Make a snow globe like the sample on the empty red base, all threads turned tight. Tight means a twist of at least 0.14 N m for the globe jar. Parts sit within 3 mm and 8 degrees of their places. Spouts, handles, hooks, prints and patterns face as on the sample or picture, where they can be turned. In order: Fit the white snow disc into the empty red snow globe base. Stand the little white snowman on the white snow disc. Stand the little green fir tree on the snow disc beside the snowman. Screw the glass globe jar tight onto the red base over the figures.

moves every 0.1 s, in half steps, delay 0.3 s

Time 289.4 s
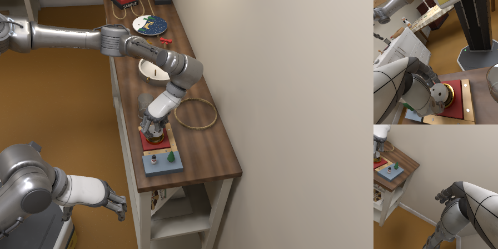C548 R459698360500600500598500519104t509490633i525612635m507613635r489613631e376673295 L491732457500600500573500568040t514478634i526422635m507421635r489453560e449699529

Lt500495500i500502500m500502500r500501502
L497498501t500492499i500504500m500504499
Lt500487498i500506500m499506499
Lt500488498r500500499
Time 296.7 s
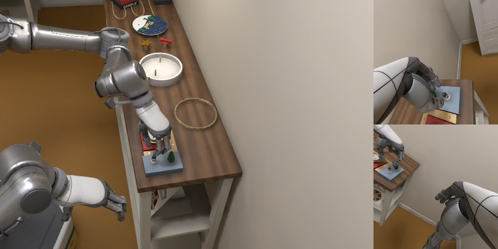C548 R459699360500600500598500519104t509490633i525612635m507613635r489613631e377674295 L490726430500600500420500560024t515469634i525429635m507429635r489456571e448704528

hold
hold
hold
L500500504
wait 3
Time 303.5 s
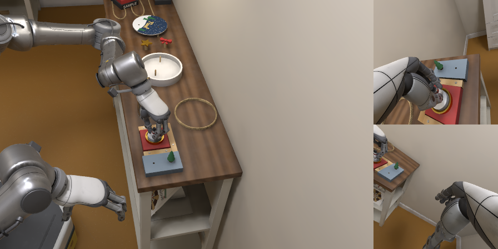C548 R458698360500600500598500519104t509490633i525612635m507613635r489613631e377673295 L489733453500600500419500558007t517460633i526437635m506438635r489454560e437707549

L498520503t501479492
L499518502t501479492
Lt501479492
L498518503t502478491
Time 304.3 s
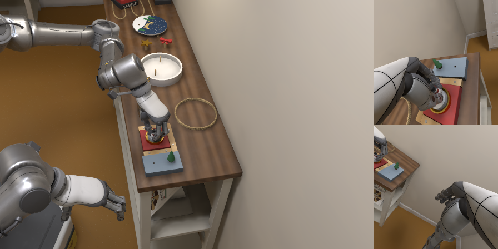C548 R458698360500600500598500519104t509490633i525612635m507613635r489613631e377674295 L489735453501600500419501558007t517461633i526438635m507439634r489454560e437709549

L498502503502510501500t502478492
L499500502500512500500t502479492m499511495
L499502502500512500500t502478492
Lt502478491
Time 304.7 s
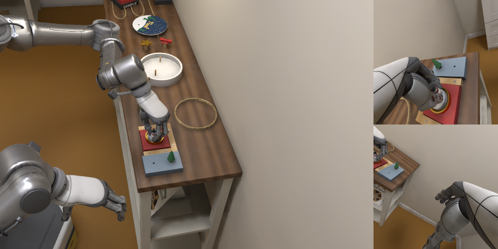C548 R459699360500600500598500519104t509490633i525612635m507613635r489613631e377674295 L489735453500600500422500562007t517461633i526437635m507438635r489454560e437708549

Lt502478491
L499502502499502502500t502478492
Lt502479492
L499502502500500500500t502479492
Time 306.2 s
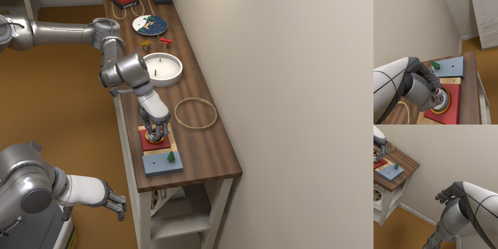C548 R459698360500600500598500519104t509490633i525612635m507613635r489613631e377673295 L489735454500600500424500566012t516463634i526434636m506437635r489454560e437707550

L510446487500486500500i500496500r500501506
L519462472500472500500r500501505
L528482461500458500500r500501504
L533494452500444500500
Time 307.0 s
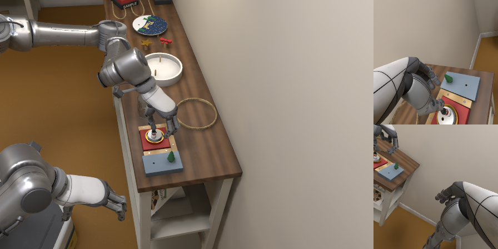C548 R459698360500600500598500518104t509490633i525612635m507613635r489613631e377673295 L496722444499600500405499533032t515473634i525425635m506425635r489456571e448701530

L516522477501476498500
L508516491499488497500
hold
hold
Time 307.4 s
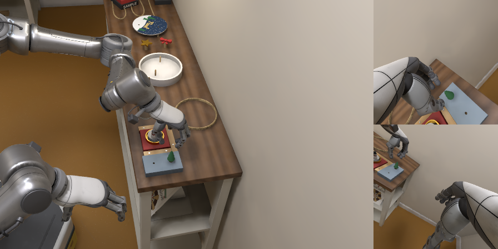C548 R459699360500600500598500519104t509490633i525612635m507613635r489613631e377673295 L503724434499600500400499497032t515473634i525425635m506425635r489456571e452701514

hold
L499518502
L499536502
L499542502500500500500
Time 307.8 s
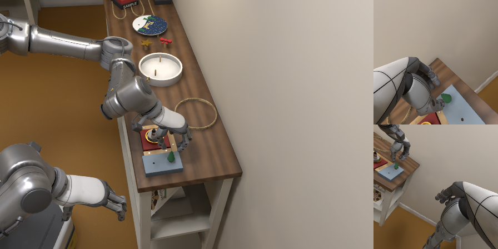C548 R458698360500600500598500519104t509490633i525612635m507613635r489613631e377673295 L504726433500600500400500494032t515473634i525425635m506425635r489456571e452702514

L499540502
L496534502
L496522502
L498510503
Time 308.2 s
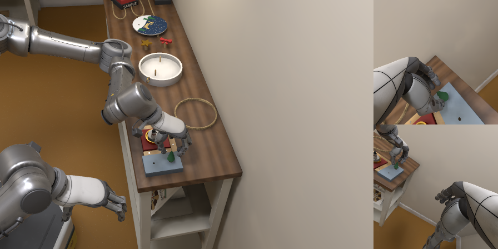C548 R459698360500600500598500518104t509490633i525612635m507613635r489613631e377674295 L504733433500600500400500494032t515473634i525425635m506425635r489456571e450707514

L499502502
hold
hold
Lm500501500
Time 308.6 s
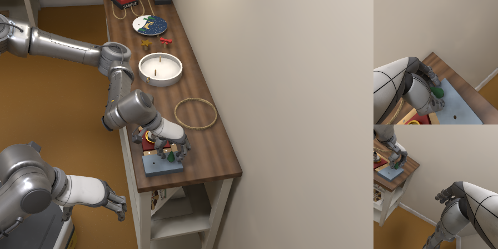C548 R459698360500600500598500519104t509490633i525612635m507613635r489613631e377674295 L504738433500600500400500494032t515473634i525425635m506425635r489456571e450709514

Lt500497500i500504500m500504500
L500496504
Lm500504500
Lt500497500i500504500m500504500
Li500504500m500504500
Lm500504500
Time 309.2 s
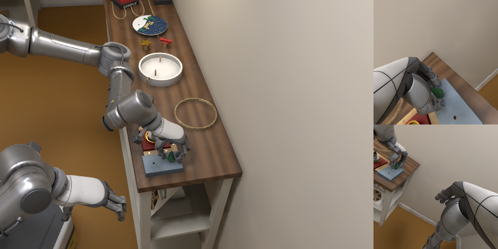C548 R459698360500600500598500519104t509490633i525612635m507613635r489613631e377674295 L504738433500600500400500494026t515471634i525428635m506429635r489456571e450709514

Lt500497500i500504500m500504500
Li500504500m500504500
Li500504500m500504500
Lt500502500i500499500m500504500
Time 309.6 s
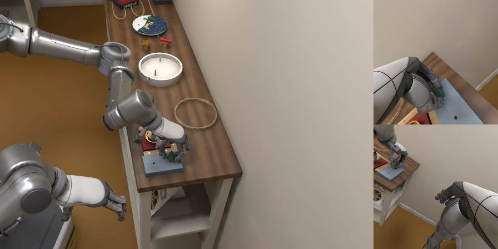C548 R459698360500600500598500519104t509490633i525612635m507613635r489613631e377674295 L504738433500600500400500494020t515469634i525432635m506433635r489456571e450709514

Lt500499500i500501500m501500500
Lt501493499i499503499m500501499r500500498
Lt501490498i499505499m500503498r500500497
Lt500493498i499503499r500500497
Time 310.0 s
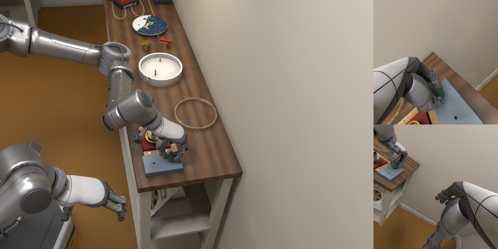C548 R459698360500600500598500519104t509490633i525612635m507613635r489613631e377674295 L504737433500600500400500494017t515469634i526434635m506437635r489456571e450709514

Lt500493498i499504498r500500497
Lt500493498r500500497
Lt500492498i500505498m500505498r500500497
Lt500492498i500505499r500500497
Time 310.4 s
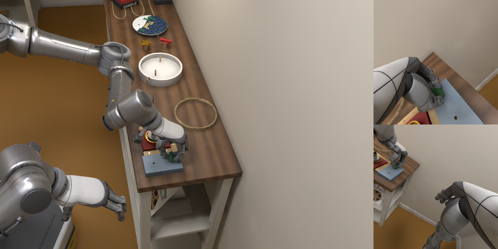C548 R459698360500600500598500519104t509490633i525612635m507613635r489613631e377674295 L504738433500600500400500494015t516466634i525435635m507436635r489456569e450709514

Lt500491498r500499497
Lt500491498r500499497
Lt500491498r500499497
Lt500491498
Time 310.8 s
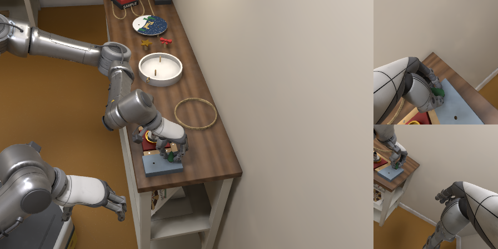C548 R459698360500600500598500519104t509490633i525612635m507613635r489613631e377674295 L504738433500600500400500494014t516466634i526436635m507437635r489456565e450709514

Lt500491498i499505499r500499498
L499496502t500490497
L499486502t500490497r500498499
L496470502t500490497
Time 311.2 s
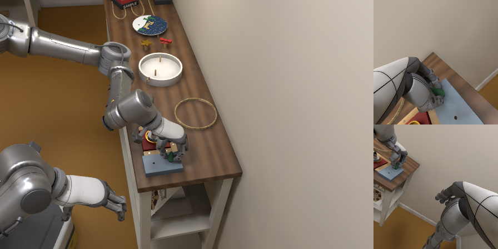C548 R459698360500600500598500519104t509490633i525612635m507613635r489613631e377674295 L504738433500600500400500494014t516466634i526436635m507437635r489455561e450709514

L494450506t500490497i499506498
L493436512t500490497e510462503
L484426530t500490497
L472428551t500489497m500505498e503452546
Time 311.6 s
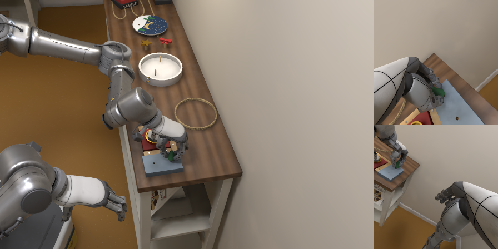C548 R459699360500600500598500519104t509490633i525612635m507613635r489613631e377674295 L504733434500600500400500494014t516466634i526436636m507437635r489453560e451706514

L460450571t500489497i498506498e495436579
L453476586t500489497e482444596
L452490588501498503500t500489497e473476589
L457504579t500489497e470498573
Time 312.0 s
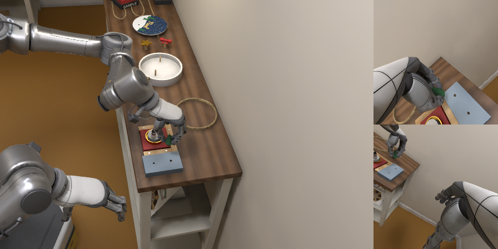C548 R459699360500600501598500519104t509490633i525612635m507613635r489613631e377674295 L499718443501600500400501494013t516466634i526436635m507437635r489453560e451695525

L474528547t500489497e478516545
L490548517t500489497e488526516
L499548502t500489497
L499536502500500500500t500489497
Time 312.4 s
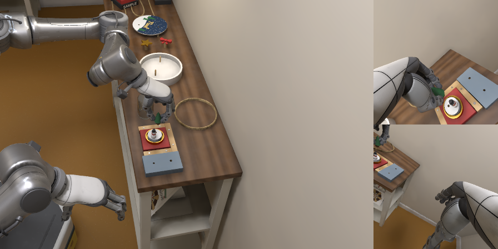C548 R458698360500600500598500518104t509490633i525612635m507613635r489613631e376674295 L491718458501600500400501493014t516466634i525436635m507437635r489453560e445693541

L496520502t500489497
Lt500489497
Lt500489497
Lt500489497
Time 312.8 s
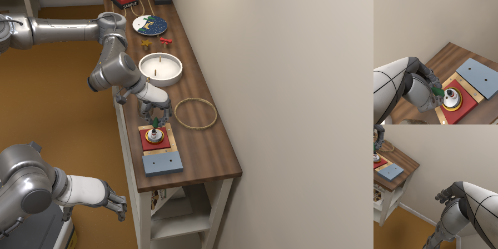C548 R459699360500600500598500519104t509490633i525612635m507613635r489613631e377674295 L490727459500600500400500493014t516466634i525436635m507437635r489453560e444697542

L500500500t500489497
L500506500t500489497
L500514500t500489497
L500516500t500489497
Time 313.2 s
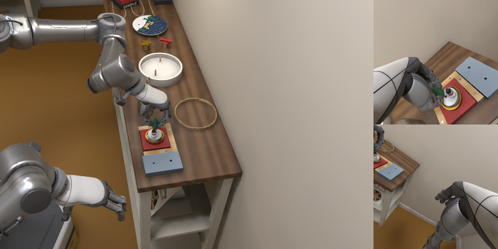C548 R459698360500600500598500519104t509490633i525612635m507613635r489613631e377674295 L490728459500600500400500493014t516466634i525436635m507437635r489453560e444698542

L500512500t499489497
L499506502t499489497
Lt499489497
Lt499489497
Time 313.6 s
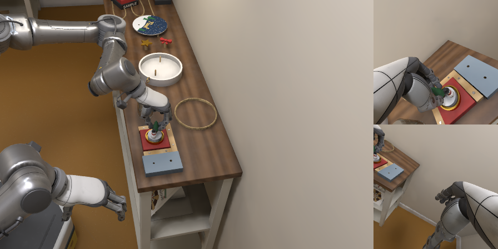C548 R459698360500600500598500519104t509490633i525612635m507613635r489613631e377674295 L491731459500600500400500493014t516466634i525436635m507437635r489453560e443699542

Lt499489497
Lt500486496i499507497m499506498
L496502502t500485495i499508497
L496504502t500484495
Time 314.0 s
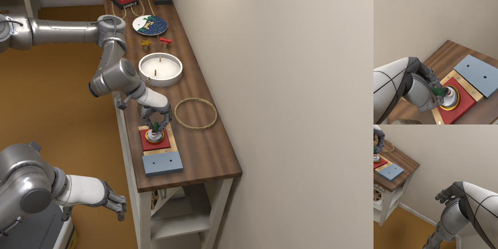C548 R458698360500600500598500519104t509490633i525612635m507613635r489613631e377674295 L491731459500600500400500493014t516466634i525436635m507437635r489453560e443700542

L496508502t500485495
L498512503t499485495
L499514502t499485495i498509497
L499518502t499486496
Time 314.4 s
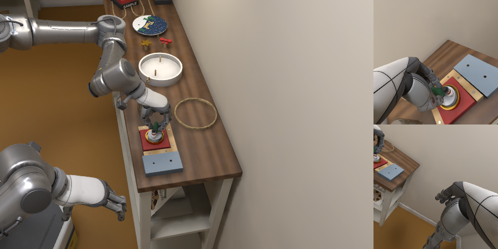C548 R458698360500600500598500519104t509490633i525612635m507613635r489613631e377674295 L490732459500600500400500493012t516465634i526436635m506438635r489453560e443700542

L497520501t499486496
L496520502t499485496
Lt499485495
Lt501485495i498508497m500506497
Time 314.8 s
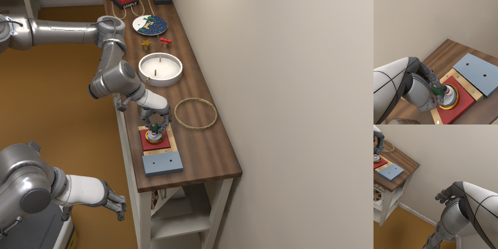C548 R458698360500600500598500519104t509490633i525612635m507613635r489613631e377674295 L491733459501600500400501493012t516465634i526436635m506438635r489453560e443701542

Lt501485495
Lt501484496i498508498
Lt501488497i499506499m500504499
L499508502t500496499i500502500m500501500
L499500502t500501500i500500499m500500501
L497500501i500500499m500499500
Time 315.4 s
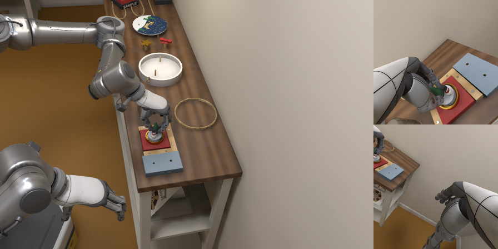C548 R458698360500600500598500519104t509490633i525612635m507613635r489613631e377674295 L490733459501600500400501493013t516466633i526436635m506438634r489453560e443701543

L497500501i500499500
L496498502t500500499i500499500m500498500
L496494502t500502500i500497500m500496500
L497476501t499507500i500491500m500489500r500502503
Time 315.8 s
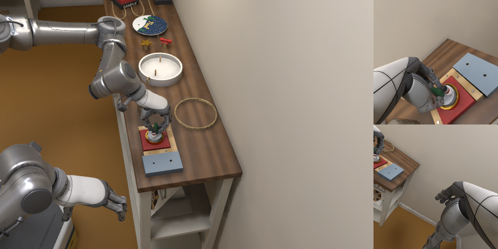C548 R459699360500600500598500519104t509490633i525612635m507613635r489613631e377674295 L491733459500600500400500493016t516468634i526435635m506438634r489453560e443701542

L497454501t498511500i499487500m501484500r500503507
L494442510500506500500t498512500i499487500m501485501r500503507e503462511
L490442524500512500500t498512500i499488500m501487501r500502507
L482460545500526500500t498512501i500489501m500489501
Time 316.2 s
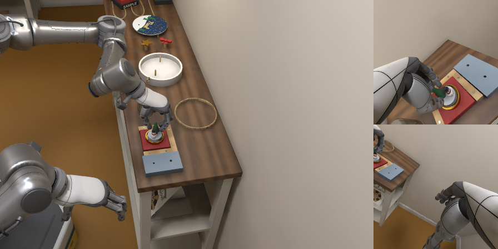C548 R459698360500600500598500519104t509490633i525612635m507613635r489613631e377674295 L490728459500600500400500493031t515473634i526426635m506427634r489455563e444699542

L477482563500540500500t498512500i500489500m500489500r500500503
L472496574500554500500t498509500i500491500m500491500r500500502
L469498579500562500500t499505500
L470498578499556502500t500501500
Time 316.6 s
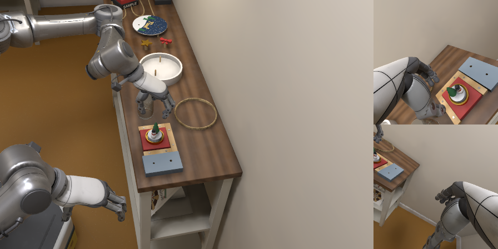C548 R459698360500600501598500519104t509490633i525612635m507613635r489613631e376674295 L487720468500600500401500512061t512488634i526411636m507412635r489457570e437692555

L473500568499548502500
L481504552497534501500
L486508536497518501500
L493506519500506500500
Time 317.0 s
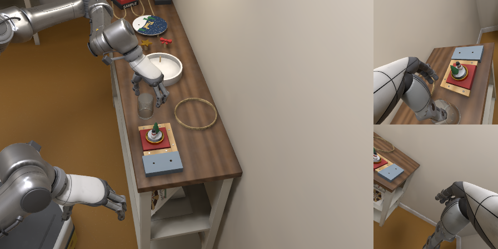C548 R458698360500600500598500519104t509490633i525612635m507613635r489613631e376674295 L481720484500600501415500552070t512493634i526406635m507406635r489457571e419685575

hold
hold
hold
hold
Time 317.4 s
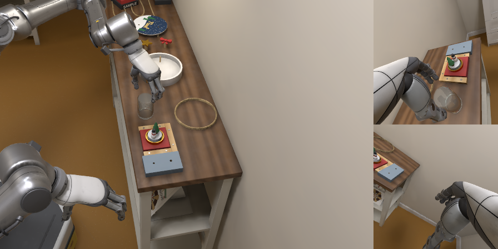C548 R459698360500600500598500519104t509490633i525612635m507613635r489613631e377674295 L480721488500600500419500559070t512492634i525406635m507406635r489457571e414683579

hold
L496498500
hold
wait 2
L500524500
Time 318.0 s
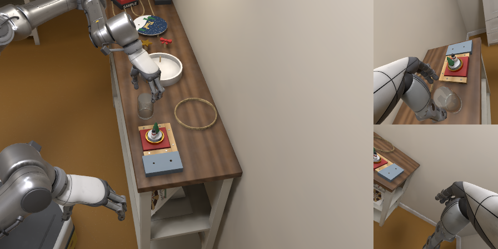C548 R459698360500600500598500519104t509490633i525612635m507613635r489613631e377674295 L479721488500600500419500559070t512492634i525406635m507406635r489457571e414683579

L500546500500502500500
L500546500
L500534500500500500500
L498520499
hold
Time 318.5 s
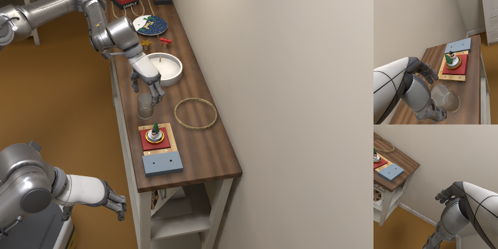C548 R459698360500600500598500519104t509490633i525612635m507613635r489613631e377674295 L480728488500600500419500559070t512492634i525406635m507406635r489457571e413688579

L497498501
hold
Lt500498500i500502500m500502500
Lt501494500i500506500m500505500
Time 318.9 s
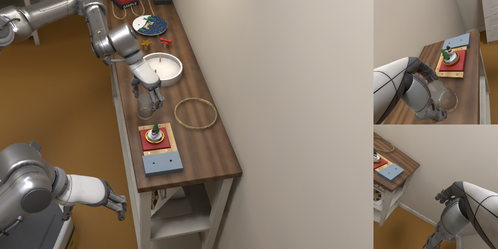C548 R459698360500600500598500519104t509490633i525612635m507613635r489613631e377674295 L480731488500600500419500559070t512492634i525406635m507406635r489457571e413689579

L499498502
Lt501495500i500505500m500505500
Lt501496500i500505500m500505500
Lt501496500i500505500m500505500
Lt501496500i500505500m500505500
